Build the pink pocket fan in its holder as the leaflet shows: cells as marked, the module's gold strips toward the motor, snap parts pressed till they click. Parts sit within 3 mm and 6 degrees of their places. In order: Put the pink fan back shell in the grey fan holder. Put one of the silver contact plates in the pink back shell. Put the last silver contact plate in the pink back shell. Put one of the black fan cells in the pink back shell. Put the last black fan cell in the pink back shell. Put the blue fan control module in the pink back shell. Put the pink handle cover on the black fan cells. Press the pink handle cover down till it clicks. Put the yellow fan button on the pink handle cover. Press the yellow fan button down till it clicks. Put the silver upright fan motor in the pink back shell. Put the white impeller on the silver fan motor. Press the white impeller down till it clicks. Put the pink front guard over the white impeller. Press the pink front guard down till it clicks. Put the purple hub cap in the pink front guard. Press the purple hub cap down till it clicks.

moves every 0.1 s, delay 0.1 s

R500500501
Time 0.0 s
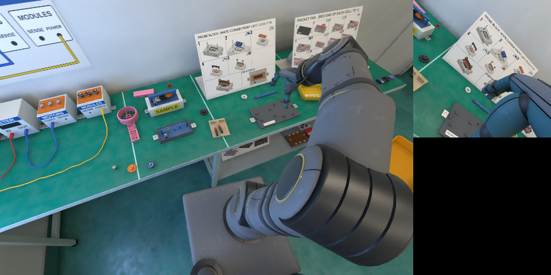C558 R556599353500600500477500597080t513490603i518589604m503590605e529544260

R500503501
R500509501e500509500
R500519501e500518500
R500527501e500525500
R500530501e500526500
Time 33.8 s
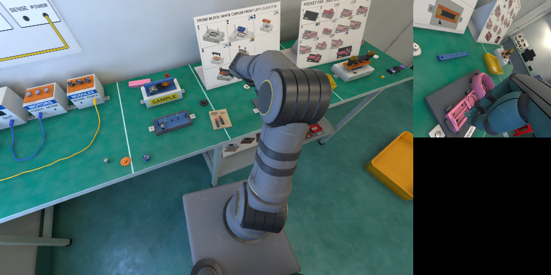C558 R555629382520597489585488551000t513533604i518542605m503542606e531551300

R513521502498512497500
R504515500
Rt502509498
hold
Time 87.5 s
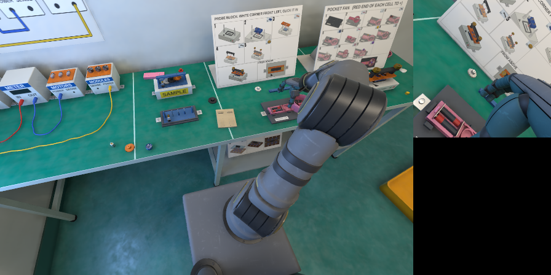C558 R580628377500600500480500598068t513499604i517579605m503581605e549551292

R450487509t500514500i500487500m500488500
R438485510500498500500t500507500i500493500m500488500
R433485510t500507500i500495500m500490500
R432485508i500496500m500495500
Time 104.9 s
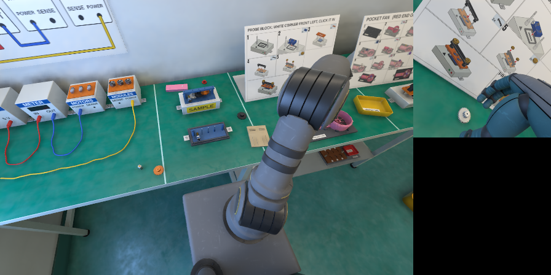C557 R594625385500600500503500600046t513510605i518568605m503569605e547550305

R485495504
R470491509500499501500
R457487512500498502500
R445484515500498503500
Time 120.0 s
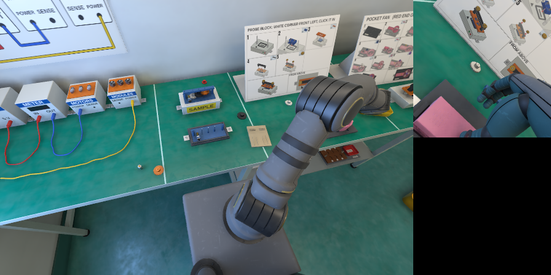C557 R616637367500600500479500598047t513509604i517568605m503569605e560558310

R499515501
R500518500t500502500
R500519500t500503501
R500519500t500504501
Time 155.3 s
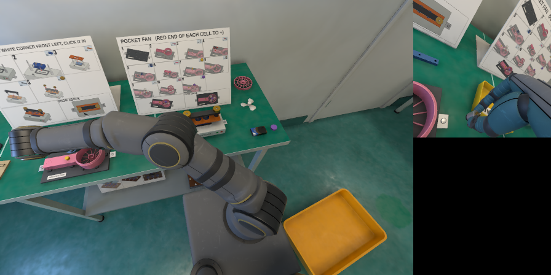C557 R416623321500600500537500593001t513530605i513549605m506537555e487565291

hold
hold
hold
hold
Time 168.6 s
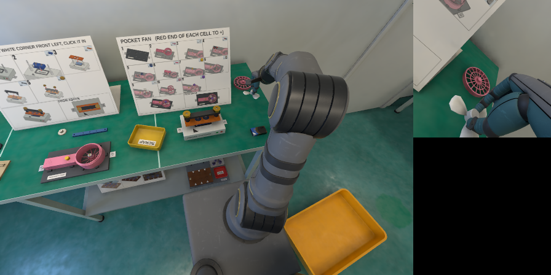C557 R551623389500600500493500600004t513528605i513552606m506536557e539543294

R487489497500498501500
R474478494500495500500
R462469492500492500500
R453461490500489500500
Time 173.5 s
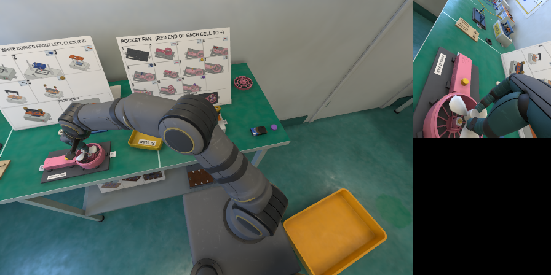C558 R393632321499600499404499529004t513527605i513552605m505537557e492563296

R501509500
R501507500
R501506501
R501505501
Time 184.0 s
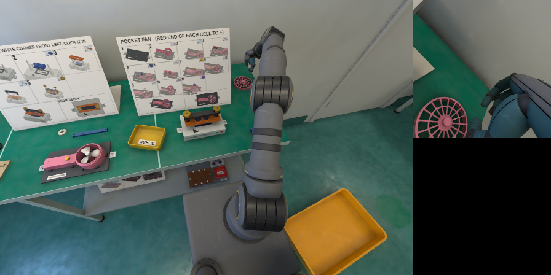C557 R550623425500600500480500598011t514523590i514556592m505537562e540568324

R494537498500501500500
R496540499
R497535499
R499526500
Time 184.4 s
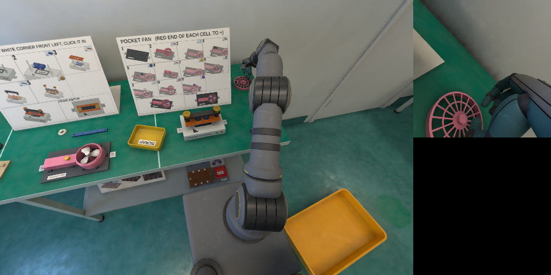C557 R548635425500600500480500598011t514523590i514556592m505537562e540570325

R500518500
hold
hold
hold
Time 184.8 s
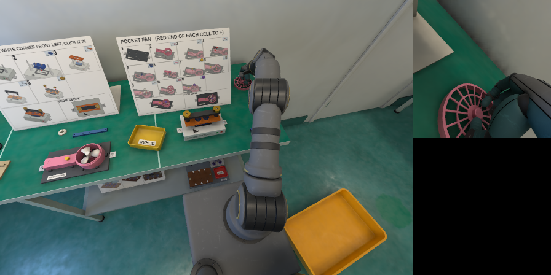C557 R548642425500600500480500598011t514523590i514556592m505537562e540572326

hold
R500500500t500505500i500495500
hold
Ri501495500
Ri501495500
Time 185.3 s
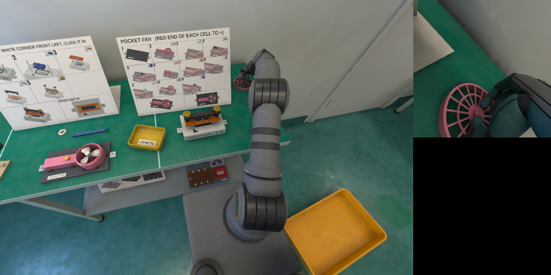C557 R548642425500600500480500598005t514527590i515553592m505537562e540572326

Ri501495500
Rt500497499i500499499
Rt500500499i500498498m500500498
Rt500502498i500497497m500500497
R500498500
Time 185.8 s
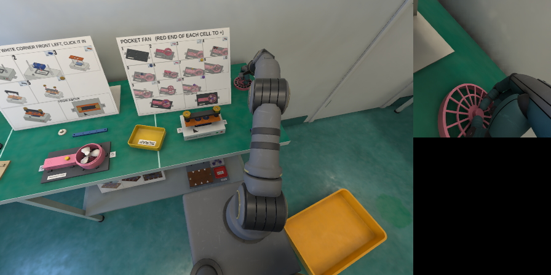C557 R548642425500600500480500598005t514526590i515550591m505537561e540572326

R500495500t501504499i501497499m500500497
R501487500m500500497
R501476500
R500466499m500500497
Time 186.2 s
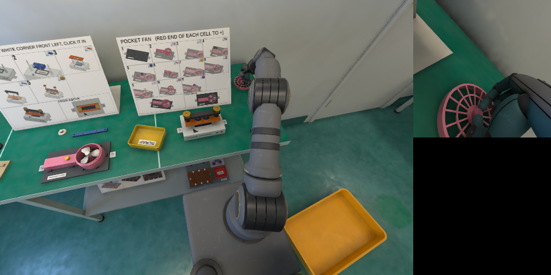C557 R548640425500600500481500598003t515527590i516549591m505537558e540572326

R500458500t500502500i500498500
R500460499m500500499
R500467500m500500501
R500479500i500497499
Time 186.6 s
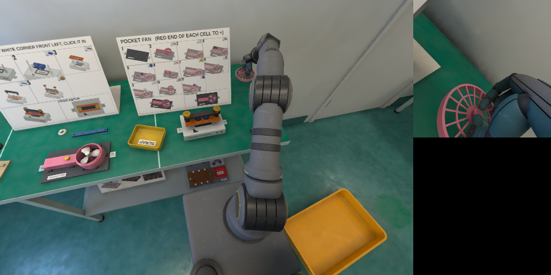C557 R548627424500600500480500598003t515527590i516549592m505537556e539568324

hold
hold
hold
hold
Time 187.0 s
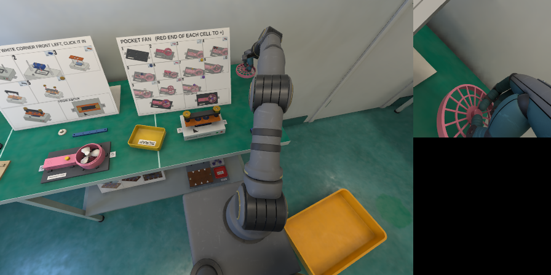C557 R548623424500600500480500598003t515527591i515549592m505537557e539567323

hold
R500493497
R500484494
R500468487
R500455482
R500444477
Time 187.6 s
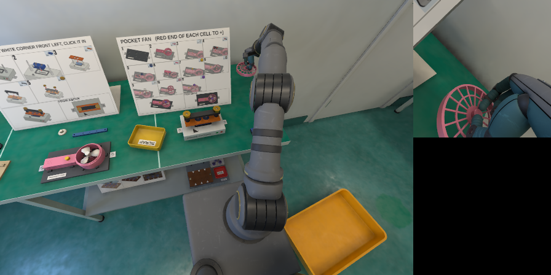C557 R548619423500600500480500598003t515527591i515549592m505537557e539564321

R500439475
R500437474t500503498
R498437473t500504498
R493439471i500496499m500500499
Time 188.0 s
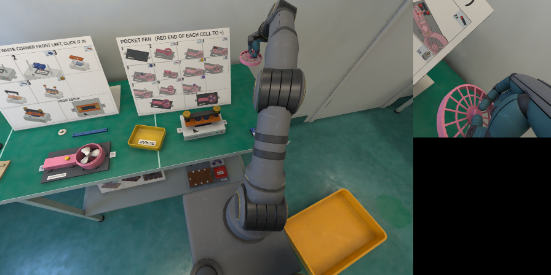C557 R548598414500600500480500598003t515527591i515549592m505537557e538555313

R486443468499499501500t501505498i501496498
R475452464499497500500i501495498m500501498
R464463461499496500500i501495497
R453479460500495500500t500505498m500501498
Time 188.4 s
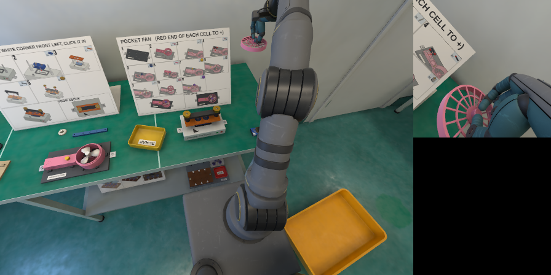C557 R544578404500600500480500598003t515527590i515549592m505537556e536548304

R447494462500495500500m500500498
R444507465499495500500
R442515468499495500500
R442520469499494500500
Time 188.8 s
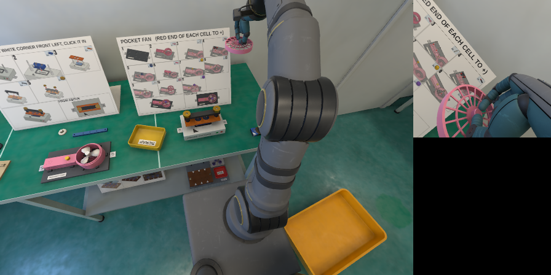C558 R524579391500600501475500597003t515527590i515549592m505538553e530546289

R442521469500494500500
R443521470500494500500
R443521470500495500500
R443522470499495500500
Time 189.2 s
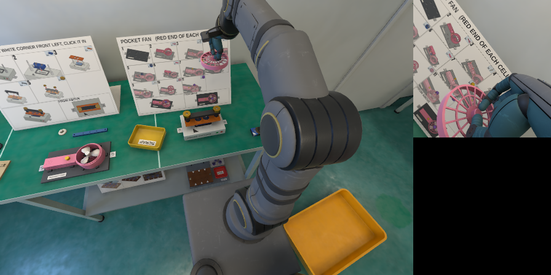C558 R504586380501600501468500595003t515527590i515549592m505537553e530544279

R443522470499495501500
R443521470499494501500
R443522470500494500500
R442522470500494500500
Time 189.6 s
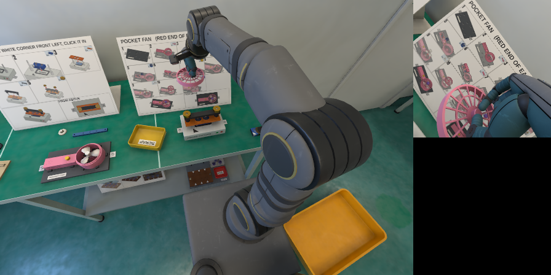C558 R484593369500600500463500593003t515527590i515549592m505537553e529543275

R442522470500495500500
R443521471500495501500
R443521470500495500500
R443521470500494500500
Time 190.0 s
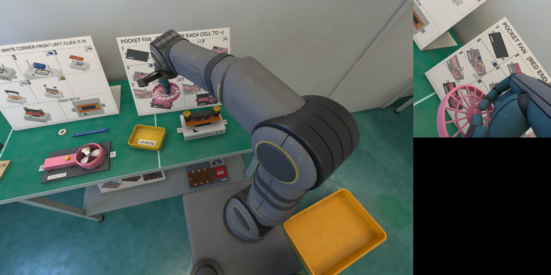C558 R464601359501600500457500590003t515527590i515549592m505537553e527544276

R442521470500494500500
R443522470500494501500
R443521470500495501500
R443521470500495501500
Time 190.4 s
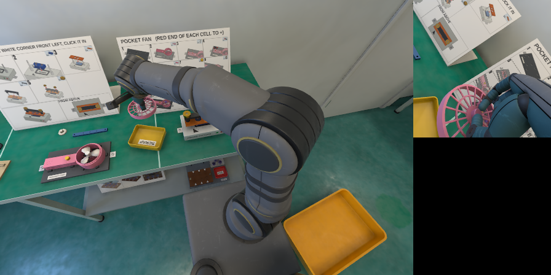C558 R443608348501600500451500587003t515527590i515549592m505537553e520545281

R443521470500495500500
R443522470500494500500
R443522470500494500500e461518508
R443522471500494501500
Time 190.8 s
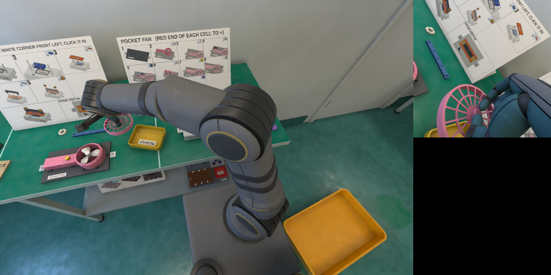C558 R423616337501600500445500584003t515527590i515549592m505537553e509549286

R444522471500495501500
R447523472500495501500
R452523474500495501500
R464520481
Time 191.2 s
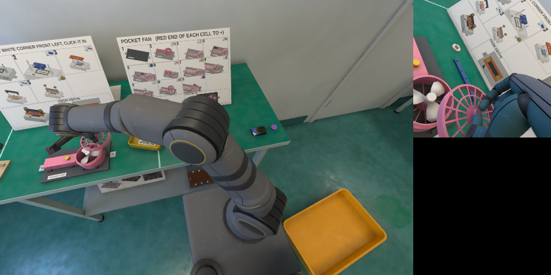C558 R404624327501600500440501580003t515527590i515549592m505537553e495557288

R477516488500498501500
R490509495
R497504499t500503499i501496498
R500500501t500502499i501497498m500500502
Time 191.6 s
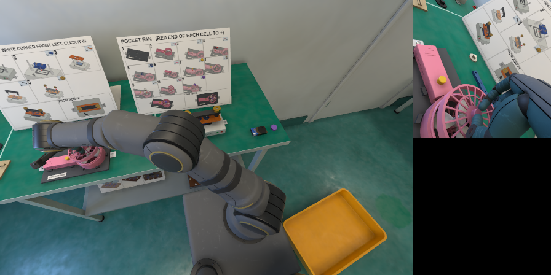C558 R393630321501600500438501578003t515527590i515549592m505537553e487564288

Rm500500503
Rt499502499
Rm500500502
hold
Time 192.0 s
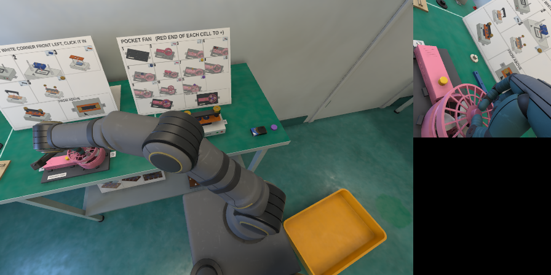C558 R393631321501600500438500578003t515527591i516548592m505537555e486564288

R502499501
hold
R502499501
hold
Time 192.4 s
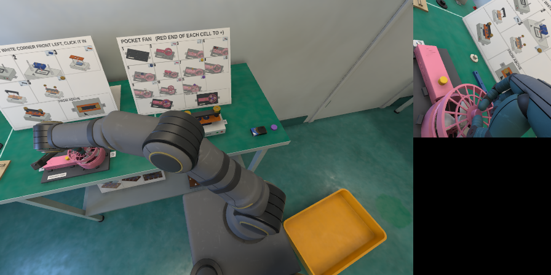C558 R393631321501600500438500578003t514527591i516548592m505537556e487564288

hold
R501502501500501499500
R500505501501503498500
R500508500501505498500
R500510500501506498500
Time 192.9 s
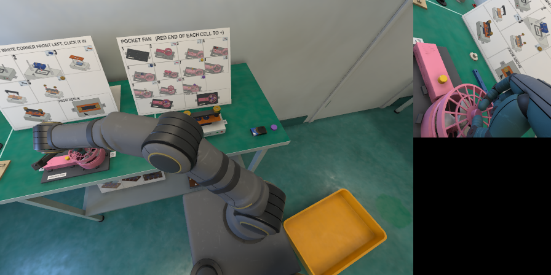C558 R393632322502600501439500579003t514527591i516548592m505537556e486565288

R501510500
R501510501500502499500
R501508500
R500506500t501503499m500499501
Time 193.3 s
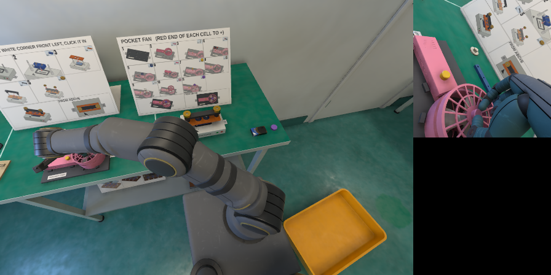C558 R393635322504600501443501582003t514527591i516548592m505537556e484567287

hold
R501501501
R501500501
hold
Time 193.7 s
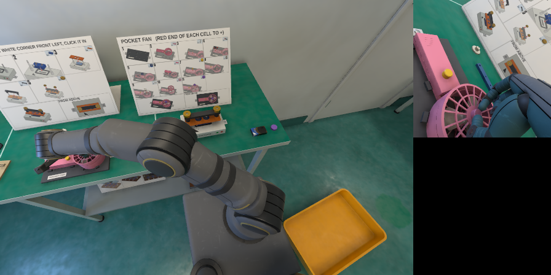C558 R393637321504600501443501582003t514527591i516548592m505536557e483567287

hold
Rt501502499i500498499
Rt500501500i500499500
Rt500499500i500501500
Rt500498500i500502500
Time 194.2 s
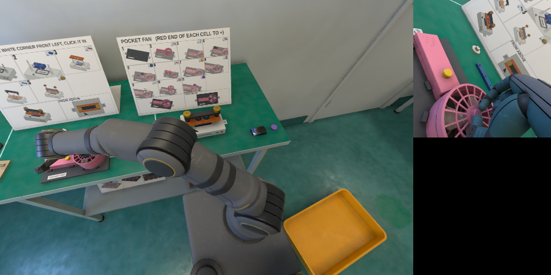C558 R393637322504600501443501582003t515527591i516549592m505536557e483567287

Rt500497500i500503500
Rt499495500i499506500m500500501
Rt500497500i499506500m500500503
Rm500500504
Rm500500504
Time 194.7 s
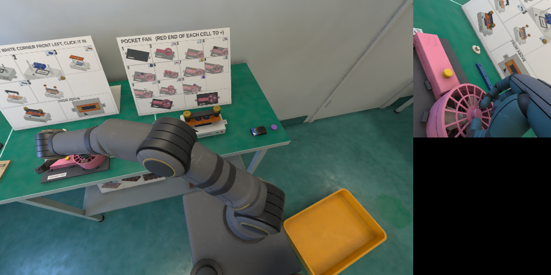C558 R393637322504600501443501582010t514523590i515555592m505536559e483567287

hold
hold
R499496502500501501500
R498494505499501502500
R496496508499500503500
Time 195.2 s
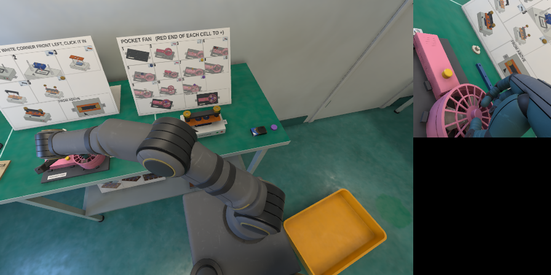C558 R393637322504600501443501582011t514523590i515556592m505536562e483567287

R495501509499500503500
R496507507
R498510504
R500512502500500501500
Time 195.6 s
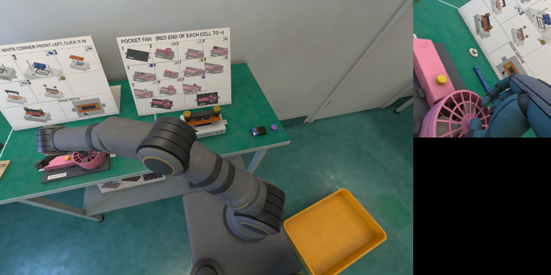C558 R391636324501600500443500582011t514523590i515556592m505536562e483569288

R501515502
R501517502
R500519503
R500518503t501498504
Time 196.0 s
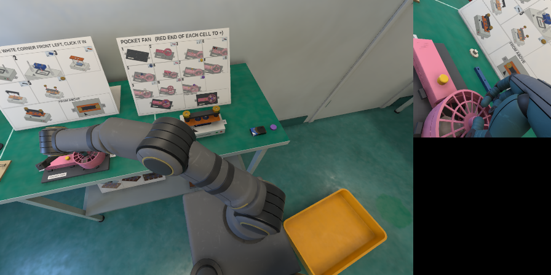C557 R390637324499600500443499582009t514524588i515556592m505536562e482569289

R500517504
R500512504t502496506
R500505504t502496507
R500496504t502495508
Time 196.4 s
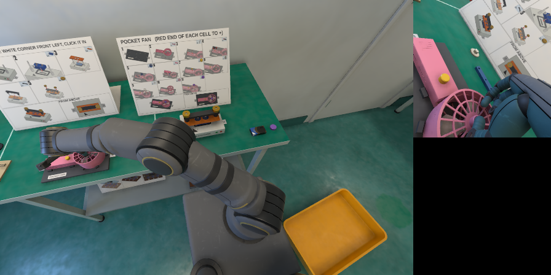C557 R390638324499600500443500582009t514524587i515556592m505536562e481569289

R501486503
R506475500t501496505
R511465497t501498502
R514468497t500502498
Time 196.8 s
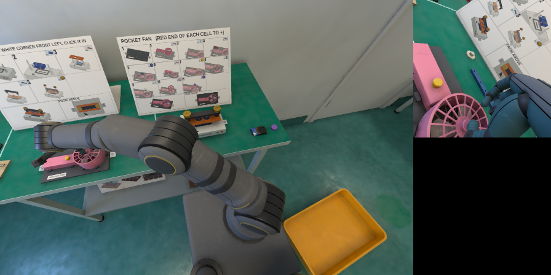C558 R392631324500600500443500582014t515520594i515556592m505536562e484567289

R512476497t499503497
R507488498t499503497
R504494499t499501498
hold
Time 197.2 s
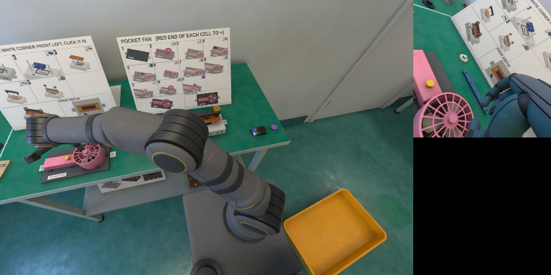C558 R395624323500600500443500582011t515522592i515556592m505536562e488562287

R501499501
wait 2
Rt500498503i499504504
Rt500490510i498514511
Rt500477514i498525513
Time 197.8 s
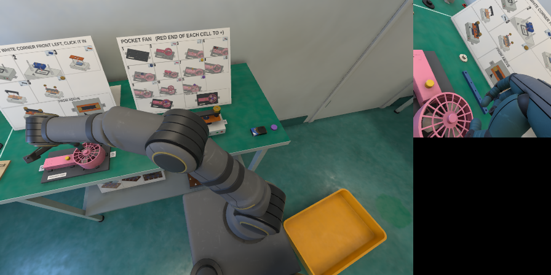C558 R395624323500600500443500582012t514522591i514557593m505536562e488562287

Rt501473510i499525508
Rt499477503i500519501
hold
Rt498493499
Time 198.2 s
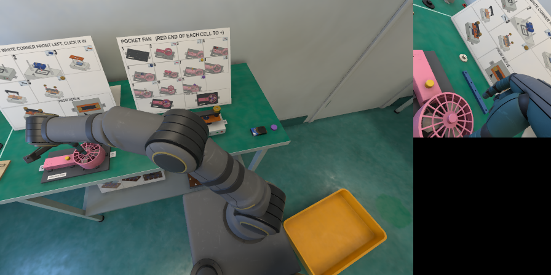C558 R395624323500600500443500582052t515496605i512585605m505536562e488562287

hold
hold
R506496504t499508501i500491501
R513492508t500514502i500486502
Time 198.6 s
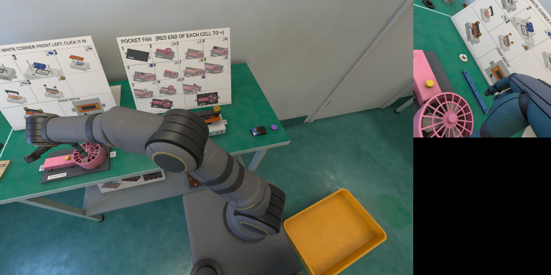C558 R395624323500600500443500582061t513489603i512588604m505536562e488562287

R527484516500501500500i500484501
R539477522500502500500t500510500i500487500
R548472527500503500500t500506500i500489500
R552470529499503500500i500495500
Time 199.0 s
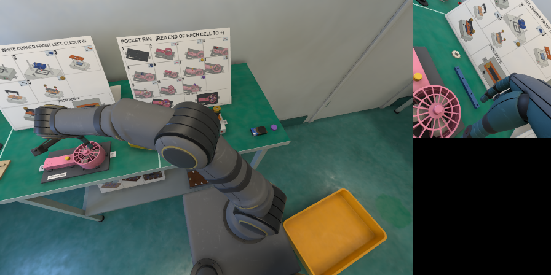C558 R403620327500600500444499583039t513502606i512572605m505536562e495557287

R554470531499503499500t500502498i500495500
R555471533500503499500t500507499i500497500
R556474533500503499500t500510500i500497500
R558477534500503500500t500509499i501489498m500500499
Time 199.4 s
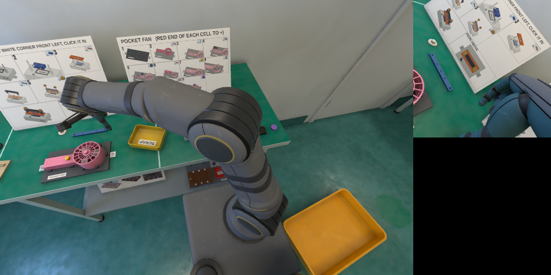C558 R421610338499600500447500585030t513507605i512565605m505536562e508549285

R559480534500504500500t500501500i500499500m500500501
R559483535500504500500t500501500i500499500
R559487535500504499500i500505501m500500501
R559491536499504499500t500502500
